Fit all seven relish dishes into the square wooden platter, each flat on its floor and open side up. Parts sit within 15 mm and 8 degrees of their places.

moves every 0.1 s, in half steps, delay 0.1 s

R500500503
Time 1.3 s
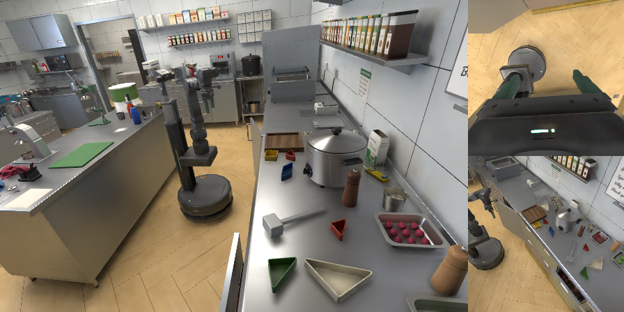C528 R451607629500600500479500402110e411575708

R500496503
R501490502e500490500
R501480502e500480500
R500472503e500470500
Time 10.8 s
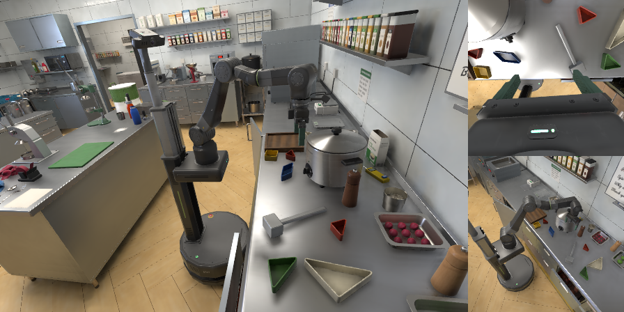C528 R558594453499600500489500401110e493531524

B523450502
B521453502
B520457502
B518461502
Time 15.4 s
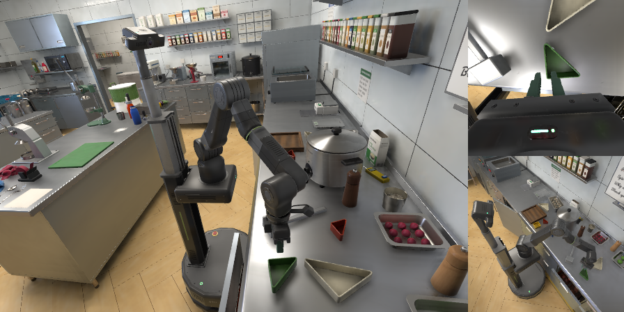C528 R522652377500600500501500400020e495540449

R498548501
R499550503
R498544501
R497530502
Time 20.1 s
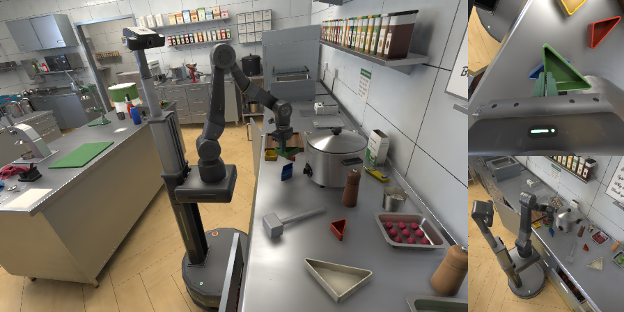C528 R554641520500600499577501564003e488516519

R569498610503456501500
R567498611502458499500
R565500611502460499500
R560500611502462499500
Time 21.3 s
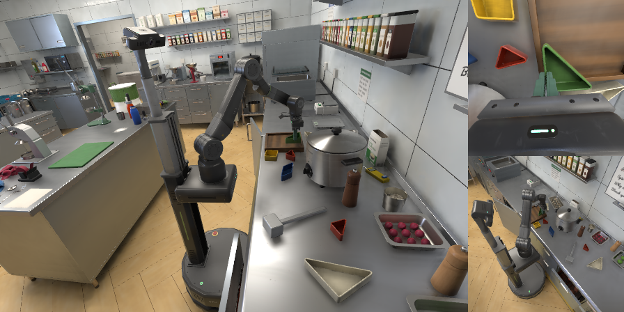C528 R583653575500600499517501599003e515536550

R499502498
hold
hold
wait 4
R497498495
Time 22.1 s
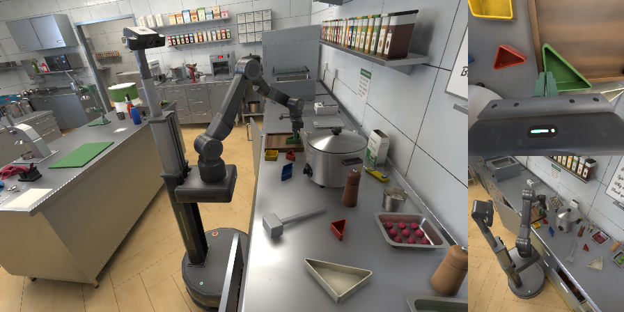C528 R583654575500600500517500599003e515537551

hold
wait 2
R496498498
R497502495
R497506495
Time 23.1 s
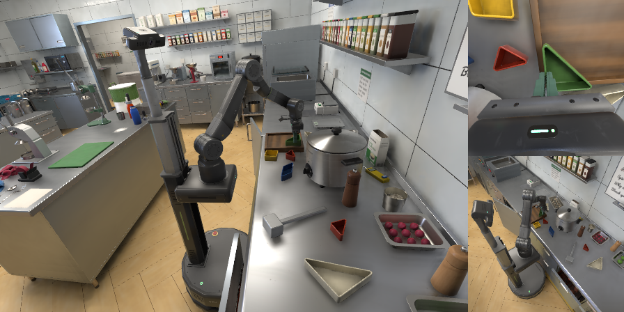C528 R583657574500600500517500599003e516538551

R499508498
R499508498
R498508497
R500508496
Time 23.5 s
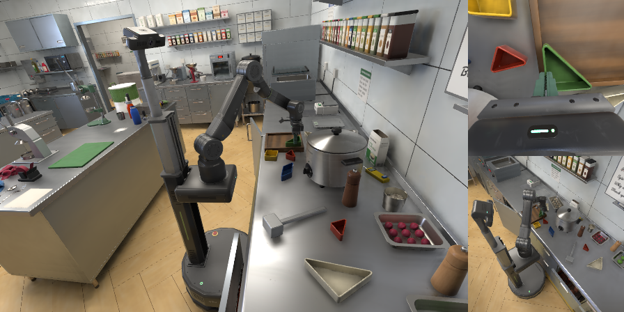C528 R583659574500600500517500599003e517539551

R500508496
R500508496
R498508497
hold
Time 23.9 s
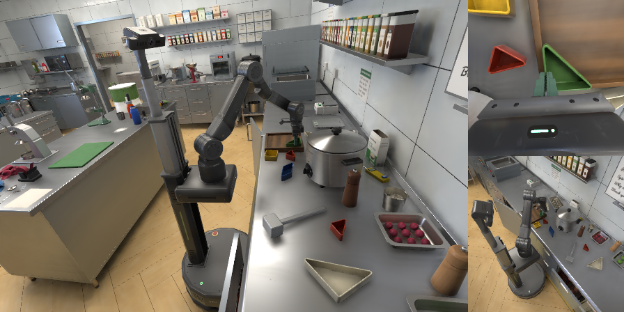C528 R584661574500600500517500599003e518540551

hold
R499498498
hold
hold
hold
R496498498500500500517
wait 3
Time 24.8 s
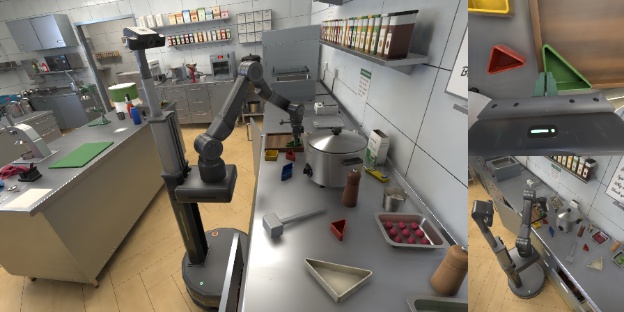C528 R584662574500600500517500599003e519540552

hold
hold
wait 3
R499486498
R494472494
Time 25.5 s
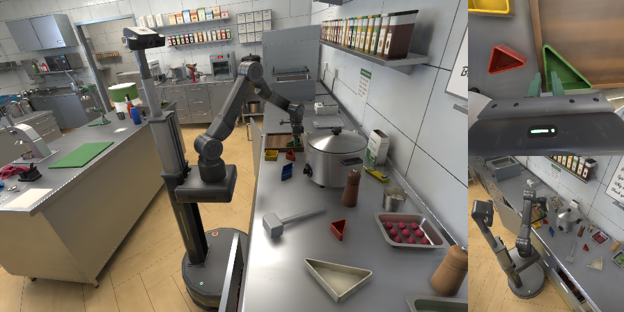C528 R584662573500600500517500599020e519540552

R471458483500502500500
R444454471500506500500
R415464459500508500500
R394482448500510500500
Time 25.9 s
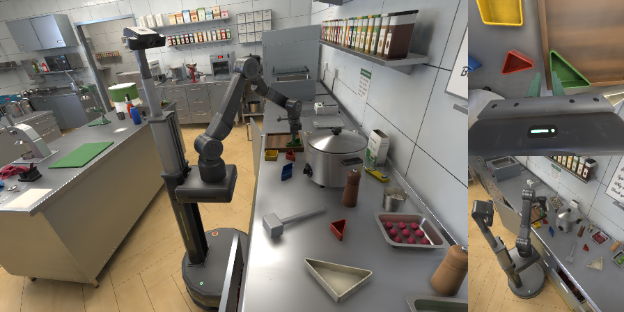C528 R578654570500600500519500598020e512534548

R389494444500510500500
R392498445500510500500
R405504451498508501500
R420508458499506503500
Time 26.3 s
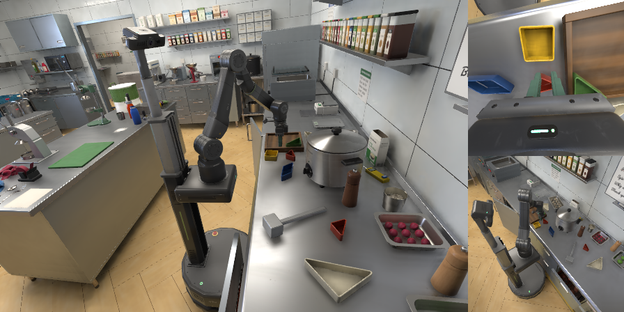C528 R554652559501600500526499596020e497523540

R441512471501504502500
R462514481500504500500
R482512490
R492508495
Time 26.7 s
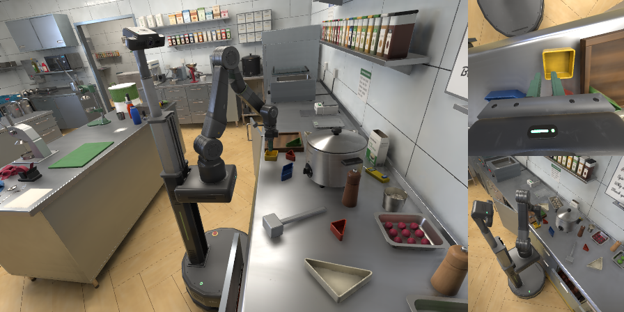C528 R541655552500600500530500595020e491519537

hold
hold
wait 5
R500500500
hold
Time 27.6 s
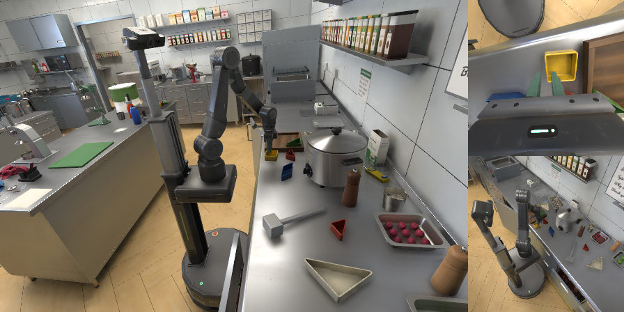C528 R540656552500600500530500595020e491520537

hold
hold
R500508500
R502516499
R502528499
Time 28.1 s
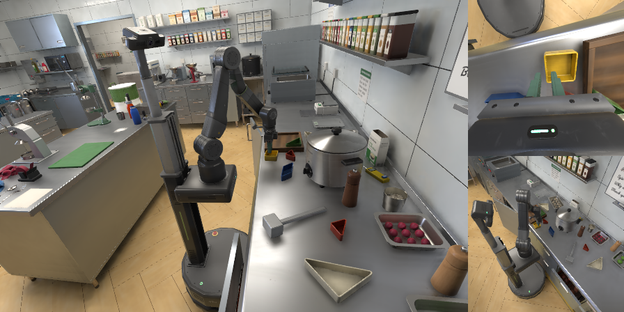C528 R540657552500600500530500595020e492520538

R499536498
R499536498500498500500
R499532498
R499522498
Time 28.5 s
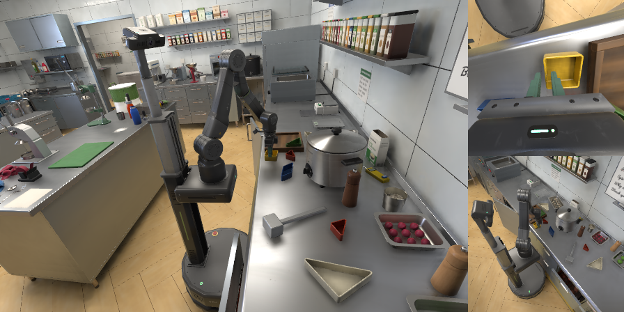C528 R541665552500600500529500596020e498524542

R499510498
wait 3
R497500499500500500480
hold
hold
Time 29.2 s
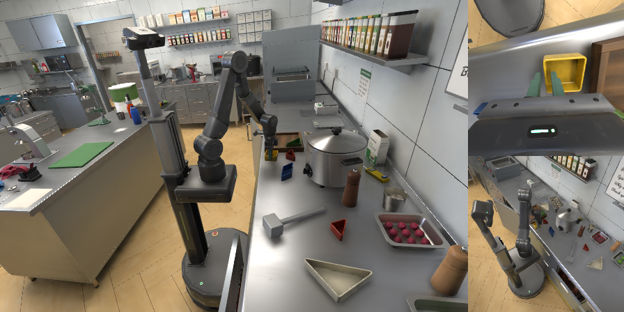C528 R540667552500600500529500596020e500525543

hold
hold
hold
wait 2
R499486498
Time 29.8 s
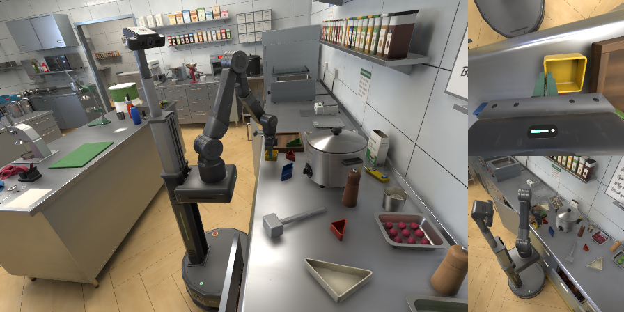C528 R540667552500600500529500596003e500526544

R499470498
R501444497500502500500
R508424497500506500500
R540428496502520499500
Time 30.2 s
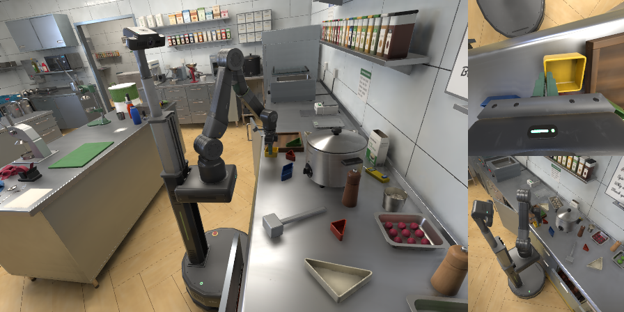C528 R541658552500600500531500595006e495522540

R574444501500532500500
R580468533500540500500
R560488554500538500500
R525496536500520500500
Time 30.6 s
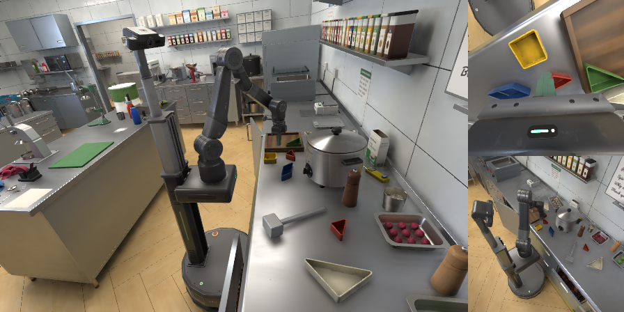C528 R555648556500600500553500585000e494521536

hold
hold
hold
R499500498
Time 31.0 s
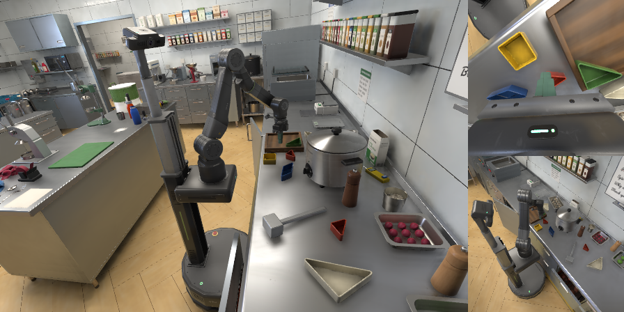C528 R557648559500600500558500582000e496522539

R496498498500500500520
R487498499500496500500
R473498498500488500500
R453500496500474500500
R437504497500462500500
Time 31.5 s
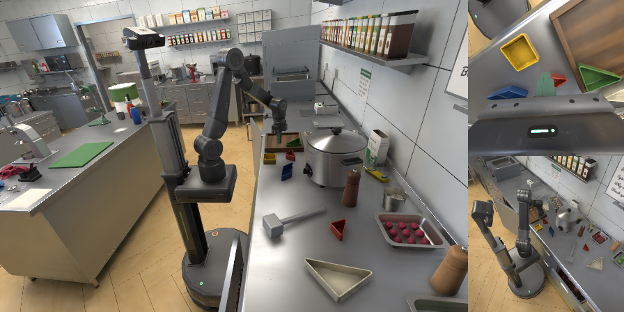C528 R554648559500600500554500584000e495521538

R440514498500458500500
R451526498500462500500
R470532497500472500500
R487528499500482500500
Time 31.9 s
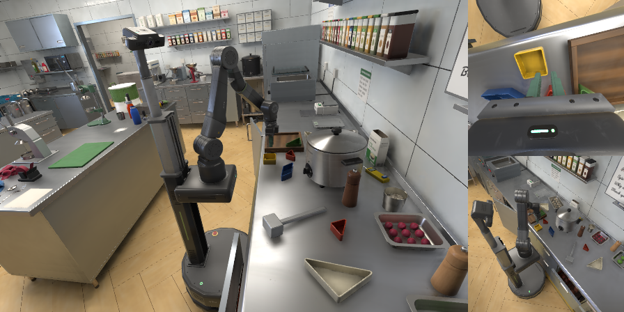C528 R542651559500600500527500596020e489519538

R496518498501492502500
R499508498503496501500
hold
R499498498500500500500
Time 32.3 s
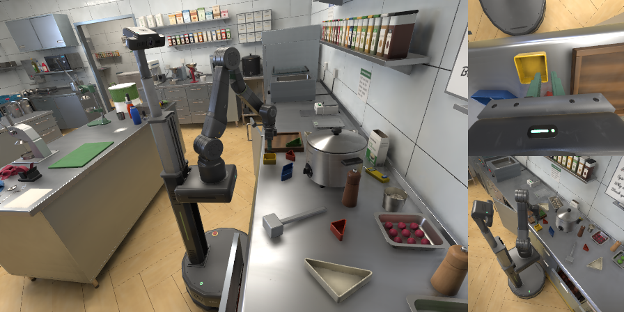C528 R541656559500600500519500598020e492521540

hold
hold
hold
R497508499
R498518501
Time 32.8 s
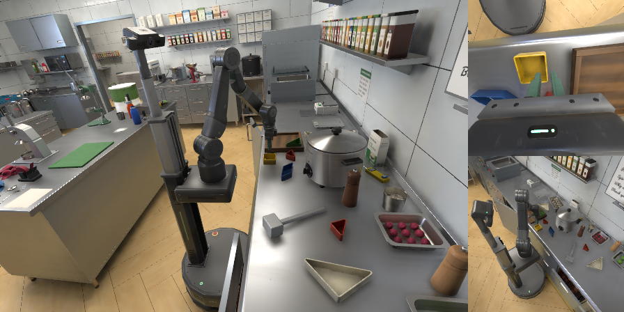C528 R541656559500600500518500598020e492521540

R500528500
R499536498
R499536498
R499532498
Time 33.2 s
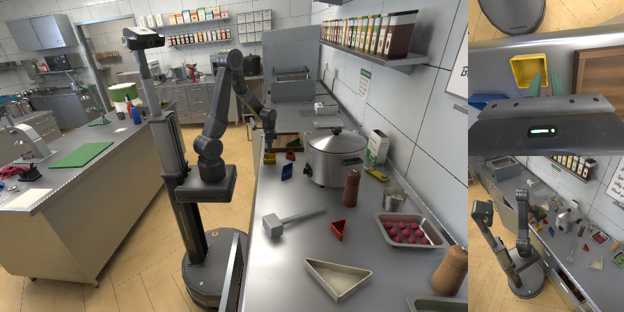C528 R541662559500600500519500598020e496524544

R499522498
R499510498
R498502497
hold
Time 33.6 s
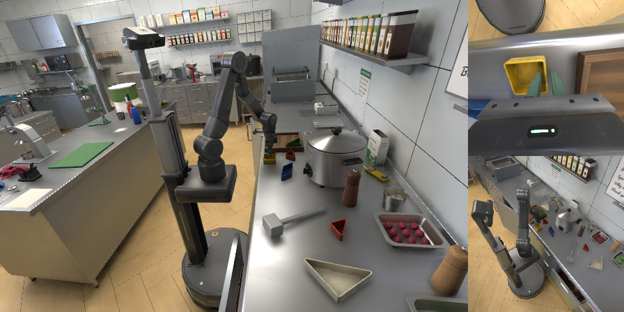C528 R541667559500600500519500598020e500526547

hold
hold
R499498498499502498480
hold
R497500499500500500500
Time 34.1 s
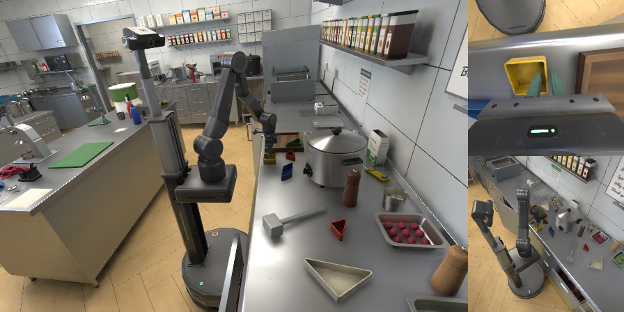C528 R541667559500600500519500598020e500526547

hold
hold
hold
R499498498
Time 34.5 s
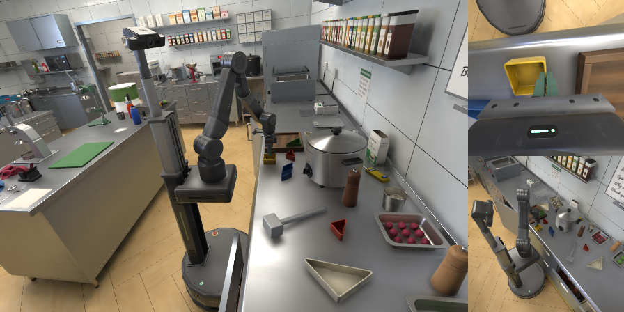C528 R541667559500600500519500598003e500526547

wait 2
R499486498
R500470500500502500500
R506448506500510500500
R515430517500520500500
R535428537500532500500
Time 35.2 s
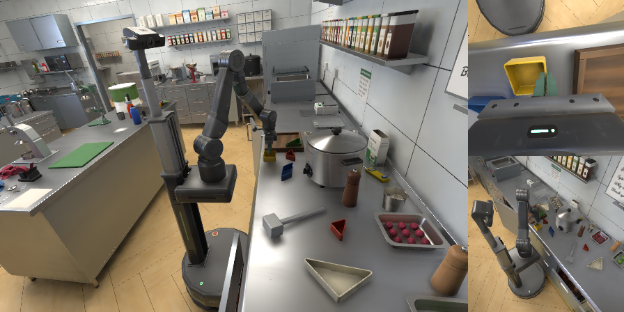C528 R541661560500600500522500597003e495523544

R555440558500542500500
R570464574500546500500
R575482578500548500500
R575494578500546500500
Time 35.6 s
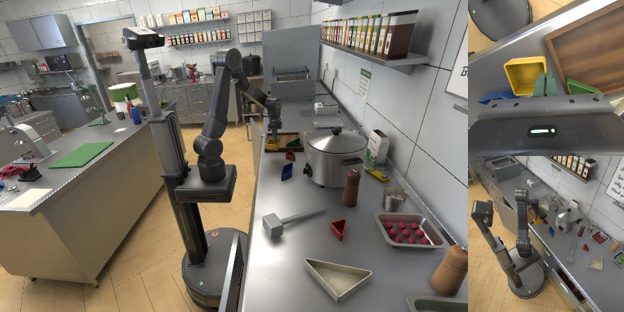C528 R553648572500600500550500587003e495523544

R572500573502542499500
R562504565502536499500
R551506555500528500500
R536508539499518498500
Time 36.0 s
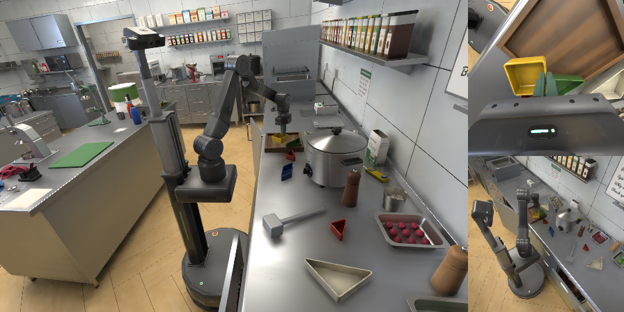C528 R569648589500600500575500566003e505532554

R524510523501510497500
R509508511502504499500
R501506502
R499502498500500500500
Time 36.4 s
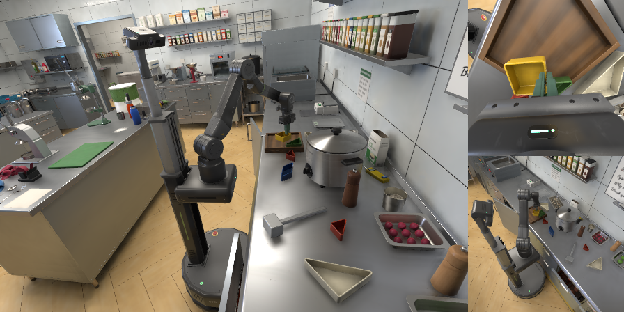C528 R575651595500600500581500558003e509537559

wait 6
R496496498
hold
hold
hold
R497500499
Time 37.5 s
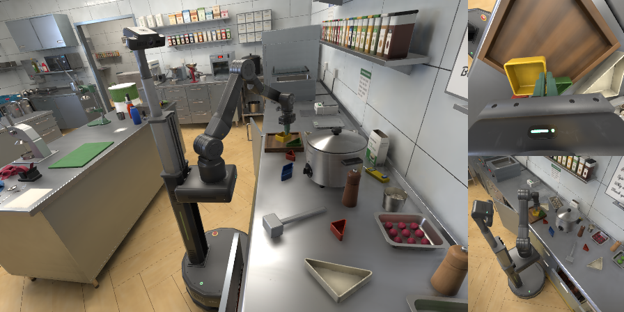C528 R575651595500600500581500558003e509537559

R497504499
R498508497
R498508497
R499508498
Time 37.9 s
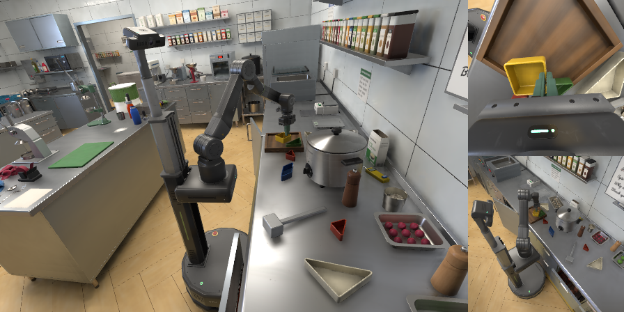C528 R575653595500600500581500558003e510538559

R497508499
R497508499
R496508498
R498510497
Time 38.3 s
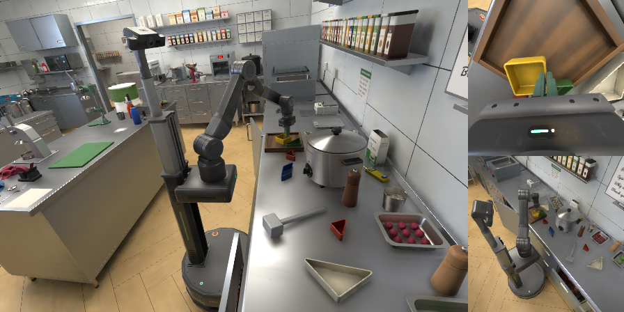C528 R575655595500600500581500558003e510539560

R499510498
R499508498
R497508499
R496508498
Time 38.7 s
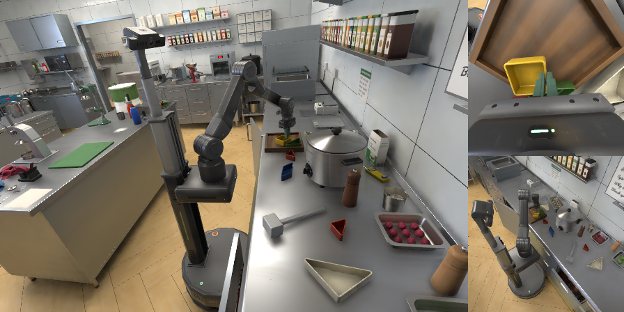C528 R575658595500600500581500558003e511540561

R498508497
R497508495
R497508495
R497508495
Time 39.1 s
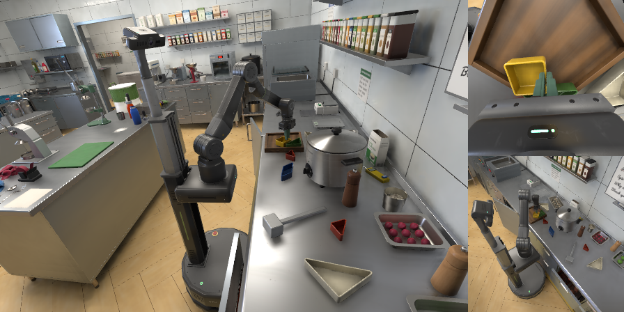C528 R575660595500600500581500558003e512541562

R498508497
R499506498
R499502498
hold
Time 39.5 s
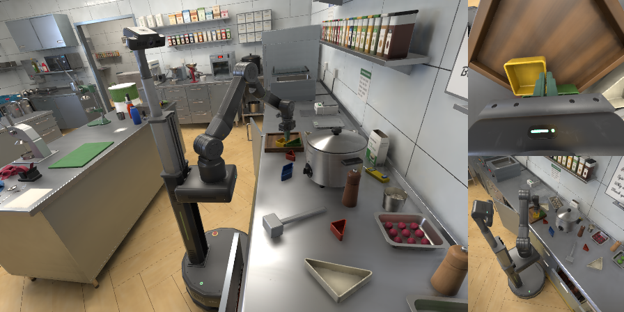C528 R575662594500600500581500558003e513542562

R496498498
hold
R497498499500500500517
hold
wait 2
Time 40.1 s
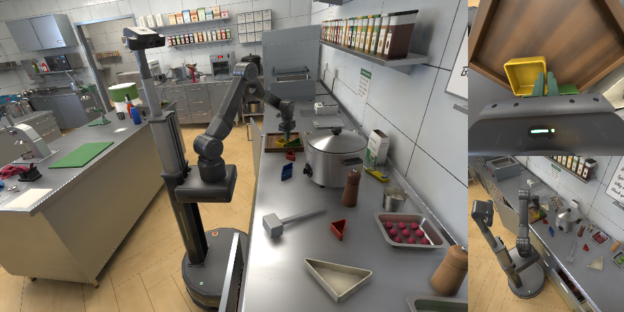C528 R575662594500600500581500558017e513542562

hold
hold
R499486498
R496470493
R486456474500502500500
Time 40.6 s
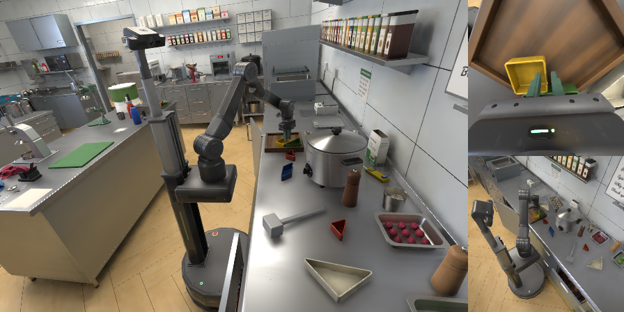C528 R575661594500600500581500558020e513542562

R473450449500504500500
R461462418500504500500
R456480396500504500500
R458492387500506500500
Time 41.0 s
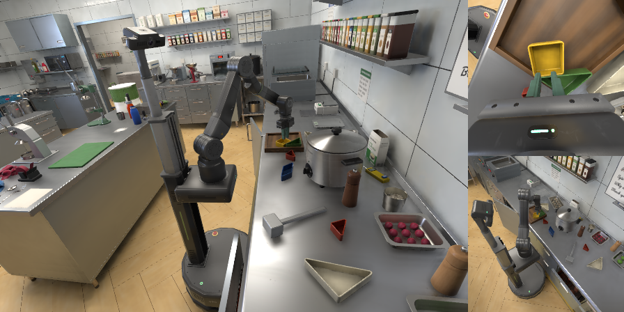C528 R568652581500600500583500556020e507533553

R463496384500506500500
R468498381500506500500
R471500379498506501500
R476500378497508499500
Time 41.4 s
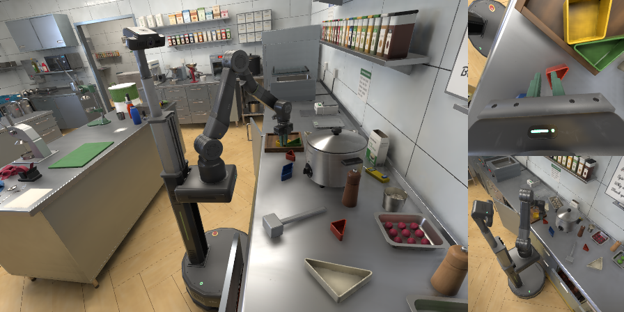C528 R561652555500600500585500552020e501525540

R480498378499508498500
R486498379500508500500
R487498378498508501500
R492498378498508501500
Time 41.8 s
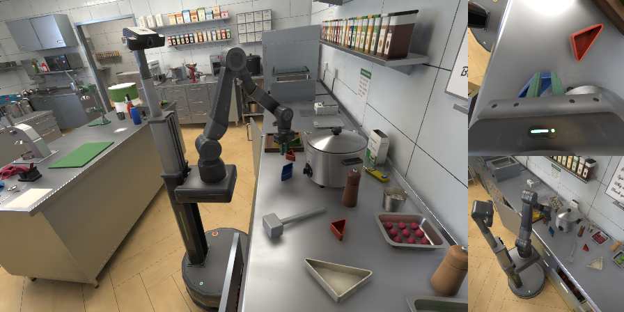C528 R557652528500600500588500547020e499521527

R495498378500508500500
R498500376499508498500
R501500377497508499500
R503498377498508501500
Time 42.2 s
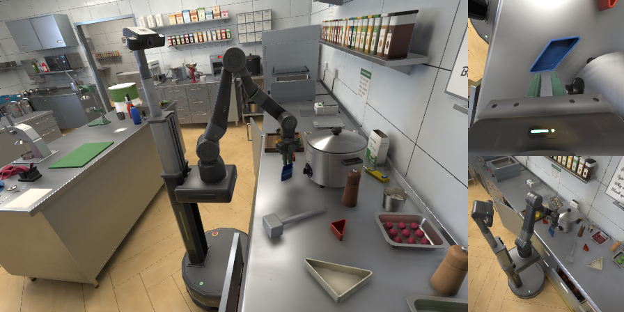C528 R556652500501600501591499541020e500520515

R508498377498508501500
R511500378498508501500
R513500378497508499500
R518498378497508499500
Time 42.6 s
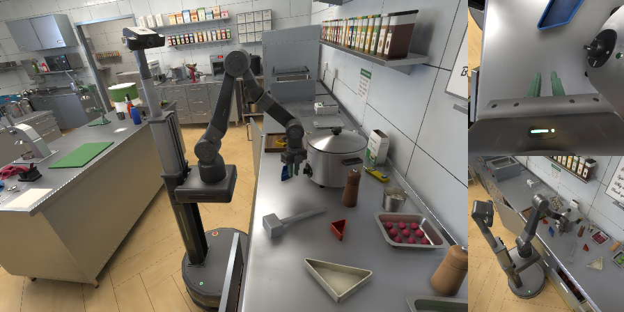C528 R557652473500600501594500535020e504522503

R521498379500506500500
R523500379500506500500
R526500380497508499500
R530498382497508499500
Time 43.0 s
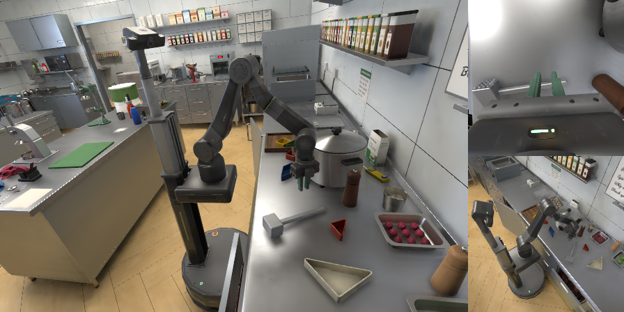C528 R562652446500600501595500530020e509528489

R534498384500506500500
R537500390500506500500
R538502396497506499500
R538504410497504499500
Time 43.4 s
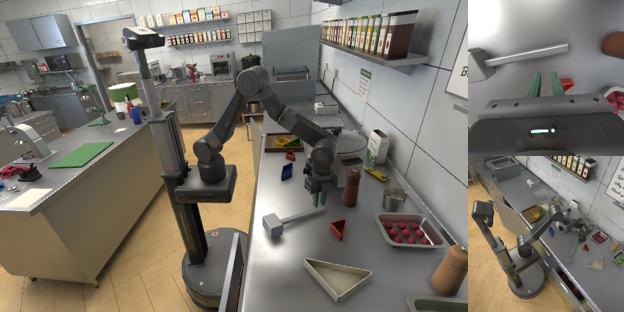C528 R570652421500600501597500525020e516537475

R537508427
R528512450499502498500
R519512469
R509508485
